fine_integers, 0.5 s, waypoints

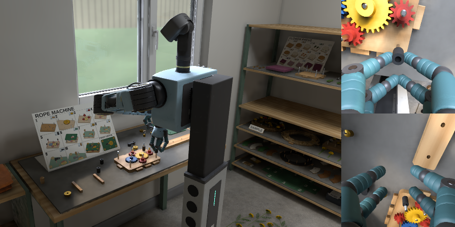R 381 -202 124, 0 0 -100, -100 -10 0, 34, tips 18 -25 131, 19 25 131, -19 25 131, -19 -25 131. L 221 -63 86, 0 0 -100, -2 -100 0, 11, tips 19 13 130, 19 -13 131, -19 -5 127, -19 6 127. Base. Camera -686 1075 820, 56 -76 -34, -79 -61 4
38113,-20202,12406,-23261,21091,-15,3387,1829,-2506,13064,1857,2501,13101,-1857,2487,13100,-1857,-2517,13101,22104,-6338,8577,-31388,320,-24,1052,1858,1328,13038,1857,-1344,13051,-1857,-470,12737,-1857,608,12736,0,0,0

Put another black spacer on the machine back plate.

38112,-20205,12408,-23263,21092,-43,3373,1828,-2595,13130,1857,2476,13095,-1857,2463,13030,-1857,-2449,13128,22122,-6304,7239,-31404,318,-30,0,1857,-281,12331,1857,1202,11757,-1857,1008,11929,-1857,-790,11997,0,3,-1
